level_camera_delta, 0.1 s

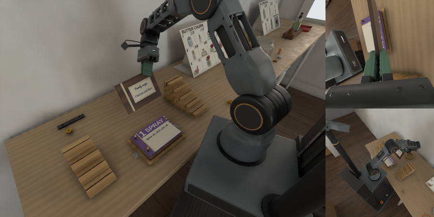R -73 368 629, -10 75 -65, -55 50 66, 6. Base. Camera 1445, 0 67 74, 100 1 0

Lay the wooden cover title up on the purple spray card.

R496527465479501479495 B500500500
